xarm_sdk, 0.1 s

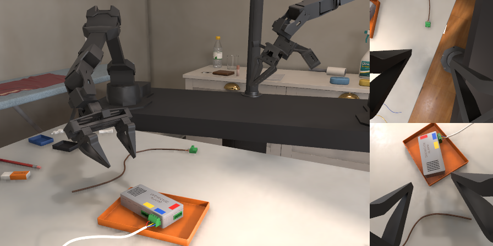R 630 -192 883, 29 60 -75, 91 -40 4, 66. L 312 55 993, 16 -46 -87, -98 4 -20, 66. Camera 1199 126 1172, -91 -28 -32, -29 96 -1
right.set_servo_cartesian([630.4, -192.4, 883.1, 177.3, -41.7, 67.9])
right.set_gripper_position(848)
left.set_servo_cartesian([311.6, 54.6, 992.9, -166.9, -26.5, -98.4])
left.set_gripper_position(850)

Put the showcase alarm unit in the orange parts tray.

right.set_servo_cartesian([613.7, -204.9, 904.4, 177.3, -41.7, 67.9])
right.set_gripper_position(845)
left.set_servo_cartesian([311.6, 54.6, 992.9, -166.8, -26.5, -98.4])
left.set_gripper_position(847)
